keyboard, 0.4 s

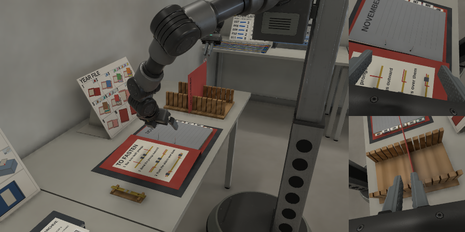R 189 421 1705, -27 71 -65, -90 6 44, 14. L -44 545 1068, 28 71 65, 92 0 -40, 110. Base. Camera 690, 0 43 90, 100 -1 0

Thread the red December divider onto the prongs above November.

R> d3 w24 i1 q2
